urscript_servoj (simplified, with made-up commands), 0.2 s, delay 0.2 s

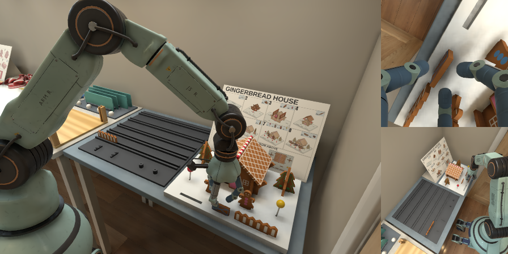R joints 64 30 99 8 48 -60, 196 -461 73, -6 0 -100, 99 -14 -6, 37, tips 0 -30 146, 21 13 146, -21 13 145. Torso joints 226. Base. Camera -267 -554 573, 81 33 -49, 39 -92 1
servoj([1.1084, 0.5299, 1.7206, 0.1341, 0.8433, -1.0546])
rq_move(189)
set_thumb([0.000, -0.030, 0.146])
set_index([0.021, 0.013, 0.146])
set_middle([-0.021, 0.013, 0.145])
set_torso([0.226])
set_base([0.000, 0.000, 0.0000])

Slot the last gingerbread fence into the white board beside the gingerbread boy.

servoj([1.0381, 0.3364, 1.9782, 0.1495, 0.7678, -1.0021])
rq_move(180)
set_index([0.025, 0.014, 0.146])
set_middle([-0.025, 0.014, 0.146])
